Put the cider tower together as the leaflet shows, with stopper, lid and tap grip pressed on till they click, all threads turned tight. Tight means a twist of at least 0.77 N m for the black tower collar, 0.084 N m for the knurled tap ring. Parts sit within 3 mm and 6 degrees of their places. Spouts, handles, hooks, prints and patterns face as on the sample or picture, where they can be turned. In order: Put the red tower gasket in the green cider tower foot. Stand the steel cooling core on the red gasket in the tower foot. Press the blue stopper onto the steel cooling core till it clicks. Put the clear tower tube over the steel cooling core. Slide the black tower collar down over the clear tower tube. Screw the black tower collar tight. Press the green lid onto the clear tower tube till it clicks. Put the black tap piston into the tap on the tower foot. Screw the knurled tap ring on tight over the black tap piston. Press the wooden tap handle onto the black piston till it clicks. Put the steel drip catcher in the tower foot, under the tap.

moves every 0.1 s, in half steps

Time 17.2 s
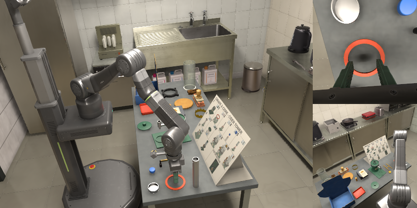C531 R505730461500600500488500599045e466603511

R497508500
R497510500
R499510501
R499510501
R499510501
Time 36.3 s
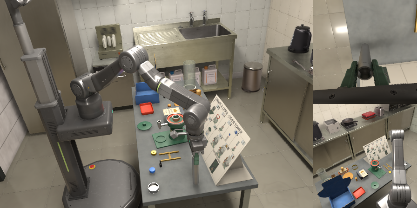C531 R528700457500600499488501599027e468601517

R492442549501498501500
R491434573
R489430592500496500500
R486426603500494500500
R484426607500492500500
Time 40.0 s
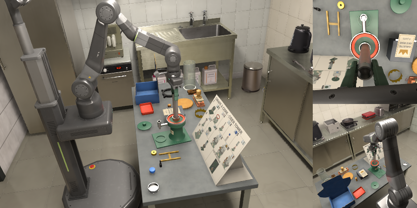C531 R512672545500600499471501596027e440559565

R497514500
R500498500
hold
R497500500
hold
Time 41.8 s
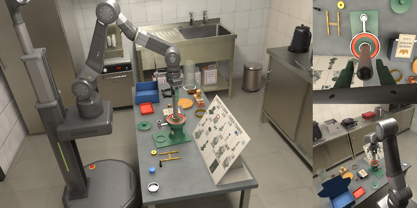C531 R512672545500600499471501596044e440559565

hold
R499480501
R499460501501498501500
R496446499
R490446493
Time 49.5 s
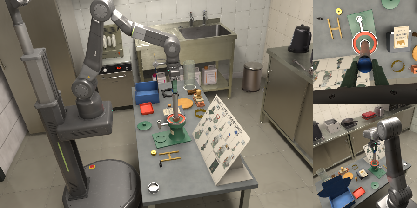C531 R512661545500600500488500599028e433556565

R497510500
R497510500
R499510501
R499510501
R497510500
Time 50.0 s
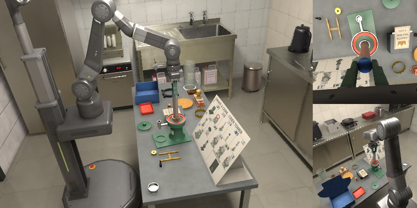C531 R512664545500600500488500599028e435557565

R497510500
R497512500
R499518501501500501500
R499522501
R497528500
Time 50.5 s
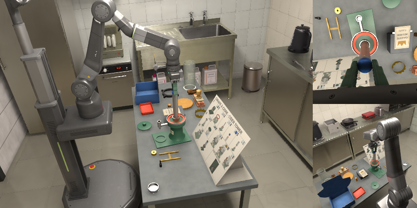C531 R512664545501600500488500599028e436557565

R497532500
R499536501
R499540501
R503502500500500500500
R500502500501500501500
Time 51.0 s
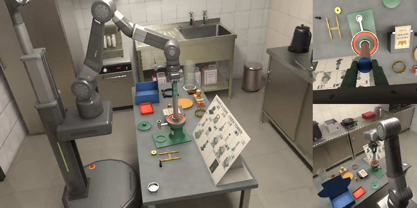C531 R512664545501600500488500599028e435557565

hold
hold
hold
hold
R499500501
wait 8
R499498501500500500516
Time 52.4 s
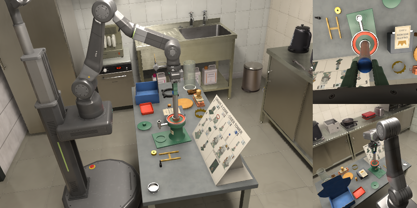C531 R512664545501600500488500599028e436557565

hold
hold
hold
R497498500
hold
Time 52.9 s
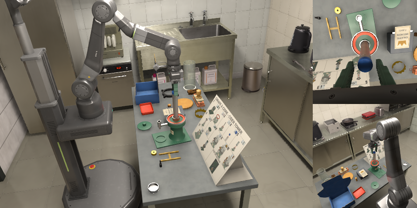C531 R512664545500600500488500599044e436557565

hold
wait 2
R497484500
R496470504
R500470520
R508478540
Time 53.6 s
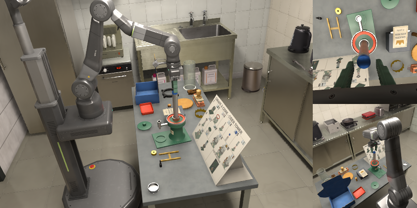C531 R512659547501600500488500599044e433556566

R515486567
R521492591500500500540
R527496608500498497540
R531500618501494496540
R531502623503492494540
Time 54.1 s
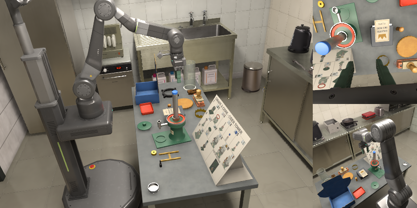C531 R518657568502600500487500599044e435557575

R531502623502492493540
R532502622502490490537
R532502622503490489500
R532502622504490487500
R534506621504490487500
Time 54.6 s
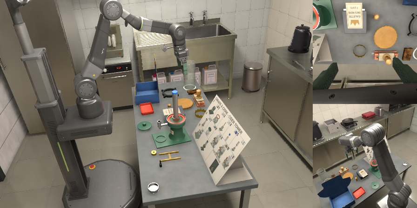C531 R528659605510599502477500597110e439561588

R534510621504492485500
R531514621506492483500
R527516622506494483500
R525518621506496483500
R524520622506498483500
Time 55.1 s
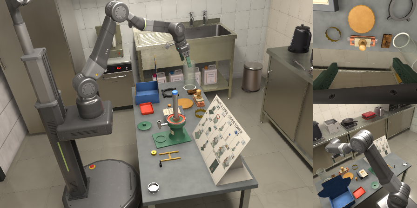C531 R536663639524597507471500596110e443568603

R524520622504500485500
R524518622506500486500
R524520619506500486500
R522520618504500487500
R521522616503500489500
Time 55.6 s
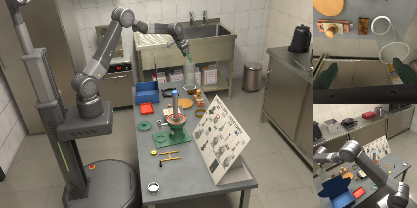C531 R542669673536593510472500596110e448581621

R518524602503500492500
R514526581503500494500
R511524551
R505522528
R501512510
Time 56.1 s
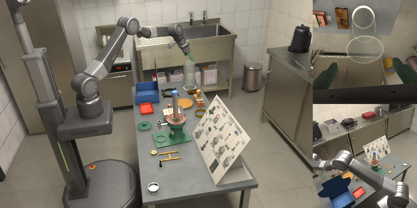C531 R546676692539591511472500596110e451595633

hold
hold
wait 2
R499498496
R499496493
hold
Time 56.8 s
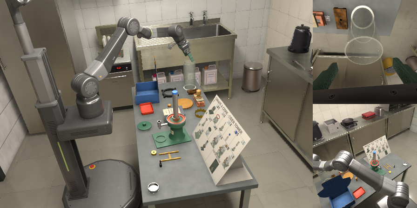C531 R546676692540591512472500596110e451595633

hold
hold
R499508499501498499500
R499520499
R499534499500500497500
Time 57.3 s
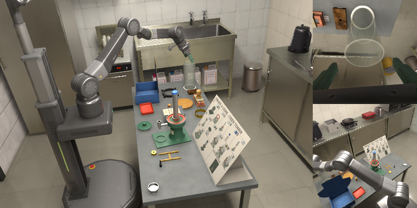C531 R546679692540591513471500596110e451596633

R497544497
R497548497
R499544499
R499534499
R499522499
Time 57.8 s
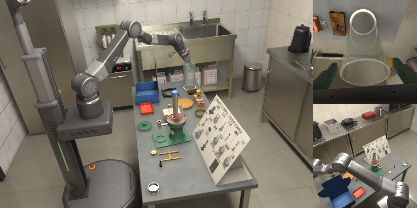C531 R546691692541591512471500596110e453600635

R497508497
hold
R499498499
R499498499500500500493
hold
hold
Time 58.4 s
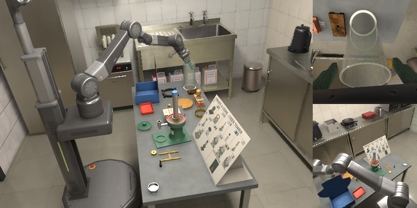C531 R546692692541591512471500596103e454601636

R499496499500500500493
hold
R499498499500500500493
hold
R497498497501500499493
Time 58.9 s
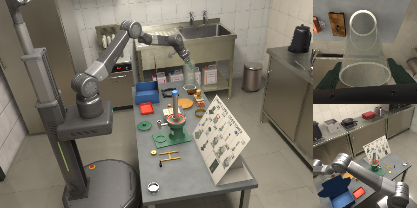C531 R546692692541591512471500596089e454601636

hold
hold
hold
R500498497501500501493
R500498497500500500504
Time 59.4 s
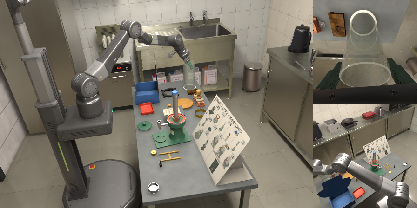C531 R546692692541591512471500596088e454601636

R499498499500500500500
hold
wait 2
R499480499
R497458494
R496432479501498499500
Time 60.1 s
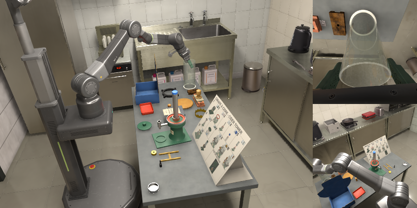C531 R546688692540591512471500596088e453599635

R492416457
R487408432500496500500
R481410415500494500500
R480416402500490500500
R479422395500488500500
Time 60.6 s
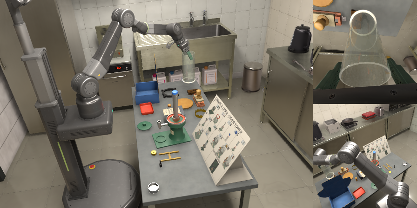C531 R543668676540590514467500594088e446579620

R479428392500486500500
R477432391499484501500
R477432391499480501500
R475432391500480500500
R475432391500480500500
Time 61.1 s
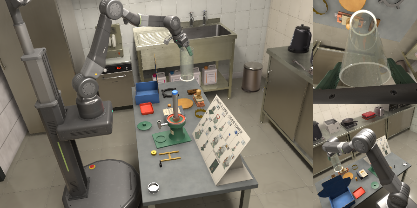C531 R537648645537590521451500587088e435562598

R475432391500480500500
R476432392500480500500
R476430392500478500500
R475428394499478501500
R473428392500480500500
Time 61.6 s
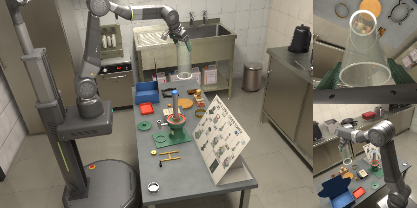C531 R531629615532591528435499576088e424553581

R470434392500480500500
R469442388500480500500
R468454384500480500500
R466464379499482499500
R465472378499486499500
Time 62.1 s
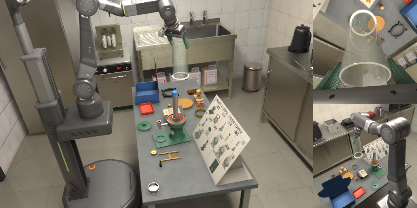C531 R523615585526590534422500562088e415550570

R465480378499488501500
R465488378499490501500
R466494382500492500500
R470500398500496500500
R476508418
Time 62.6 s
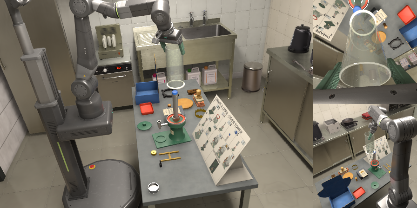C531 R514613553523590536417499555088e413549563

R484522449
R492538474
R497564491
R499588499
R499610501
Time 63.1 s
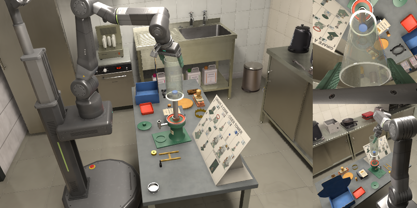C531 R512627545523590536417500555088e416550561

R497618503
R497610503
R497592503
R497566500
R497542500
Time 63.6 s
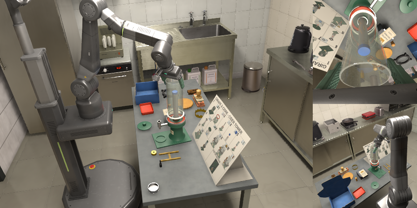C531 R512653546523590536417500555088e425553558

R497518500
R497504503
hold
hold
R497496500500498500500
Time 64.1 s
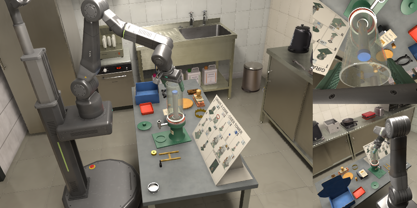C531 R512657546523591536417500555088e427554558

hold
R499500501
R499506501
R499508501499500499500
R500508500
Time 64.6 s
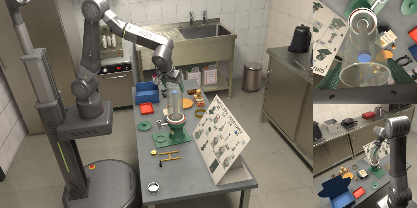C531 R512658546523591535416500555088e428554558

R499508501
R499510501
R499510501
R500508503
R500512503
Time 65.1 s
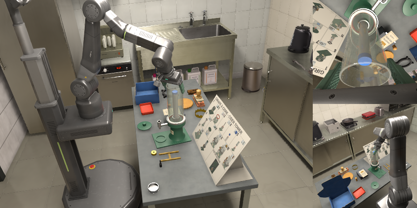C531 R513660546523591535416501555088e429554558

R499498501
hold
hold
R497498500
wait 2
R499500501500500500520
hold
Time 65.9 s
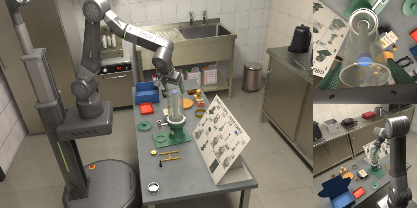C531 R513660546523591535416500555088e429554558

hold
hold
hold
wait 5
R497498503
R497498506
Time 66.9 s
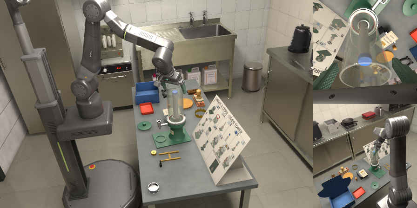C531 R513660546523591535416500555108e429555558

hold
hold
hold
R493482493
R487464487
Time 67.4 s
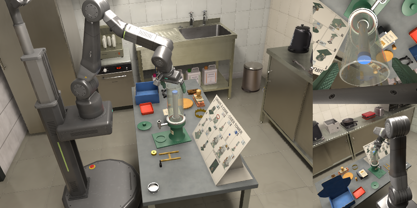C531 R512659546523591535416500555108e428554558

R485450481
R485448484
R490456504500502500500
R497468534499502501500
R503478567497504503500
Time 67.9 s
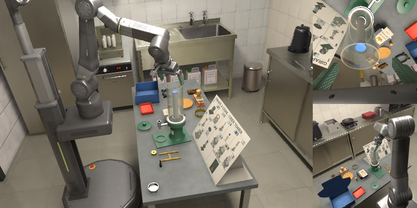C531 R510647547523591534417500556108e420551560

R507486591496510504460
R510500608490518507460
R513518616487526510460
R514540615484536515500
R514558606483544520460
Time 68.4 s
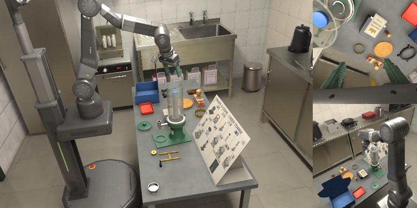C531 R513650574521596521430500571076e419551570

R511570598483550522460
R511576592484554527460
R509578589487554530460
R506580589488554531475
R504578591491556531500
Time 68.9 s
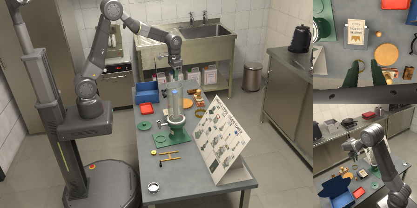C531 R516673602497600499476500597024e439561587

R504578593495556532500
R503576595500554534500
R502576596502554534500
R503576598507554533500
R504576599511554531500
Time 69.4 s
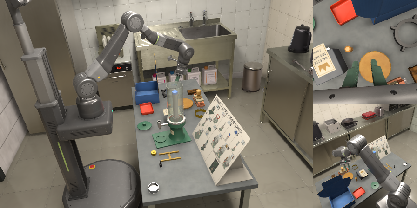C531 R517695629467594508527501596024e461582604

R507576602512550527500
R508576603512544524500
R509578601512536519500
R511578595511528511500
R510572582508518506500
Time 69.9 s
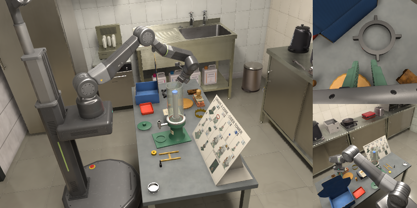C531 R519716656457585529557501582024e474606614

R509562567507512504500
R505548543
R504534521
R501516507
hold
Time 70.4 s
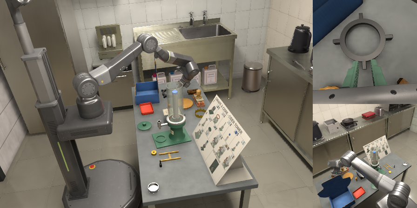C531 R520727664456584532560500580024e477619620

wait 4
R500496497
hold
hold
hold
R497506497
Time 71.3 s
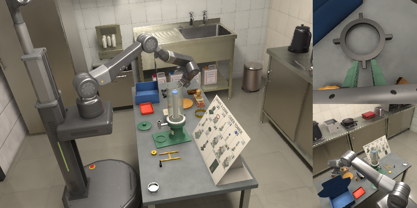C531 R520726664457584533560500580024e477618620

R496516496
R496528496
R497532497
R499528499
R499518499
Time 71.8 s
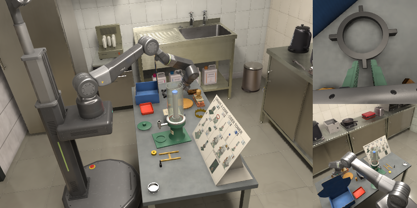C531 R520733664456584532560500580024e478623621

R499508499
hold
hold
R499498499500500500476
hold
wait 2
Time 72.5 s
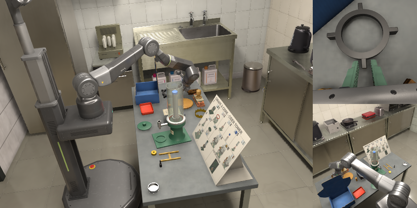C531 R520735664456584532560500580015e478624621

hold
hold
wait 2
R497480497
R497458497
R499430499
